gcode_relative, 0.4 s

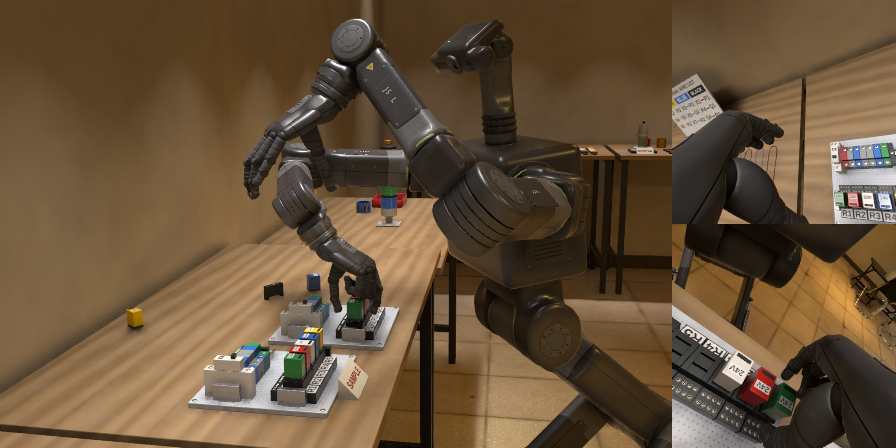R 334 25 71, 0 0 -100, -90 44 0, 34, tips 15 13 124, 15 80 126, 6 44 72, -10 41 63, -22 40 56. L 486 234 337, 0 0 -100, -100 0 0, 96, tips 15 12 123, 21 -106 124, 4 -106 125, -13 -107 122, -28 -104 102. Base. Camera 688 1307 502, -24 -95 -20, -97 25 -3

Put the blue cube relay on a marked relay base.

T1 G91 G1 X-0.1 Y-5.3 Z32.7 A0.0 B0.0 C0.0 S34.7
T1 M100 (middle) -0.2 0.1 1.1
T1 M100 (little) 0.2 -0.7 2.2
